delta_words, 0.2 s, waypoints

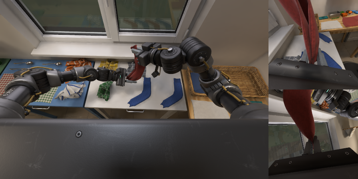R 4 392 401, -62 42 66, -73 0 -68, 5. L 5 625 376, 93 37 5, -10 36 -93, 24. Base. Head 0 64. Camera 1605, 0 90 43, 100 0 0

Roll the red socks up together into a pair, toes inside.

R right 0 tipaway 0 close 1 L right 0 tipaway 0 close 3 B500500500
